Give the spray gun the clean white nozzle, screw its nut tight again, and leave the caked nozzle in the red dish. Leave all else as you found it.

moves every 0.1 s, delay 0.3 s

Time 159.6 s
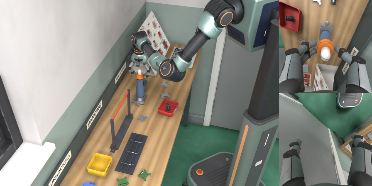C538 R690698718500600500412500453126t500425646i512574647m488574647e744617664 L492755624500600500400500496048t500534645i512468646m488468646e531700554

L500499498500441500500
L500499499500442500500
L501499499500443500500
L501499499500442500500
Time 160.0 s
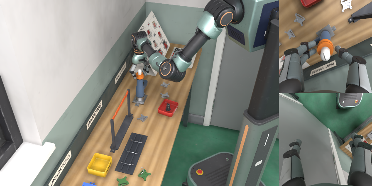C538 R690698718500600500412500453126t500425646i512574647m488574647e744617664 L492755623500600500436500423049t500534645i512467646m488467646e531700554

L500500499500442500500
L500500499500443500500
L500499499501443500500
L500499499501442500500
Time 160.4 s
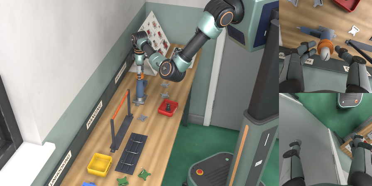C538 R690698718500600500412500453126t500425646i512574647m488574647e744617664 L492755623500600500515500401049t500534645i512467646m488467646e531701554

L500499498500444500500
L500499499500442500500
L500499499500442500500
L500499499500442500500
